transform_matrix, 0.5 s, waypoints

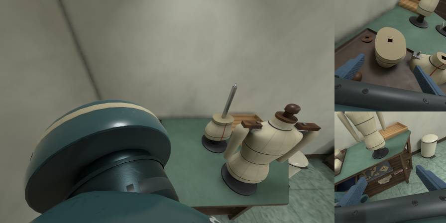R 319 -315 975, 57 71 -42, 75 -66 -9, 110. L 111 646 851, 85 -12 -51, -14 -99 1, 110. Base. Head 61 37. Camera 72 76 1374, 39 70 -60, 87 -49 0
right matrix: 0.336 0.750 0.570 0.319 0.262 -0.655 0.708 -0.315 0.905 -0.088 -0.417 0.975; gripper: 0.110
left matrix: 0.510 -0.139 0.849 0.111 -0.064 -0.990 -0.123 0.646 0.858 0.008 -0.514 0.851; gripper: 0.110
base: 0.000 0.000 0.000
head: 1.061 0.638

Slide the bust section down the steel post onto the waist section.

right matrix: 0.336 0.750 0.570 0.320 0.263 -0.655 0.708 -0.315 0.905 -0.088 -0.417 0.975
left matrix: 0.374 -0.053 0.926 0.174 -0.022 -0.999 -0.048 0.637 0.927 -0.002 -0.375 0.769
